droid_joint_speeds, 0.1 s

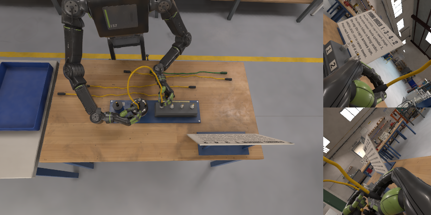R joints 42 18 -45 54 137 -60 -13, 523 8 137, -47 88 0, 88 47 2, 10, tips 17 34 125, 22 59 125, 7 59 125, -10 43 56, -22 42 51. L joints 4 32 -43 111 115 51 0, 499 152 131, 85 -53 1, -53 -85 -1, 11, tips 19 -32 125, 23 -58 126, 10 -58 125, -10 -43 56, -22 -42 50. Torso joints 465. Base. Camera 900 13 1111, -35 12 -93, 19 98 6

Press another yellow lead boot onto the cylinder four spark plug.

[-0.04, 0.02, 0.00, 0.05, 0.00, 0.02, 0.00, 1.00, 0.006, 0.009, -0.005, 0.011, 0.011, 0.011, 0.000, 0.000, 0.000, 0.000, 0.000, 0.000, 0.000, 0.000, 0.000, -0.01, -0.02, -0.01, 0.00, -0.02, 0.01, -0.01, 1.00, 0.000, 0.000, 0.000, 0.000, 0.000, 0.000, 0.000, 0.000, 0.000, 0.000, 0.000, 0.000, 0.000, 0.000, 0.000, 0.000, 0.000, 0.000, 0.00]
